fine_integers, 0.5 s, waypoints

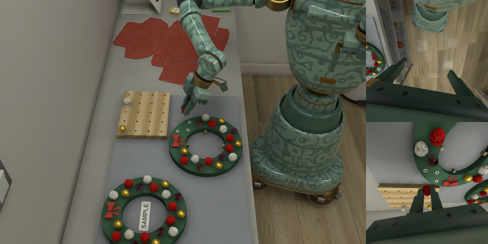R 452 -473 101, 24 -35 -90, 83 56 0, 17. L 348 28 311, 0 0 -100, 0 100 0, 110. Base. Camera 1392 -209 1105, -65 -19 -74, -28 96 0
45210,-47285,10143,12872,24167,-2883,1739,34759,2849,31148,7,-31410,-13,11000,0,0,0

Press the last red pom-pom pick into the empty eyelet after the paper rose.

44754,-45781,8178,12884,24194,-2864,1217,34785,2823,31140,8,-31416,-6,11000,8,6,2
